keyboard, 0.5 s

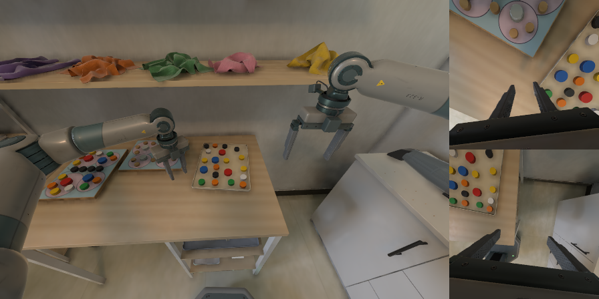R 277 344 372, 0 100 0, 100 0 -1, 128. L -203 506 431, 0 100 0, 77 0 63, 50. Base. Camera 584, 0 65 76, 100 0 0

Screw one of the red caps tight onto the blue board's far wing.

L> a1 B 1 53 -16.7
